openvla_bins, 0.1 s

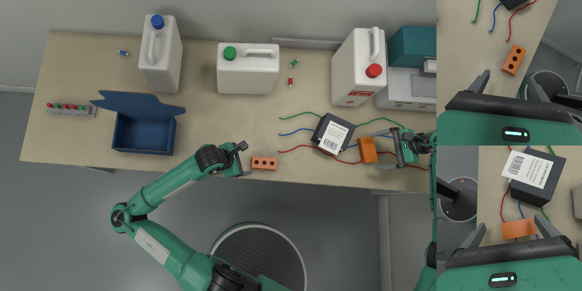R 577 21 969, -51 19 84, -6 -98 19, 110. L 99 54 969, 60 6 79, 23 94 -25, 85. Base. Camera 1883, -2 -20 -98

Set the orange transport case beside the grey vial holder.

131 126 131 127 128 126 255 138 128 130 130 128 139 197 128 128 128
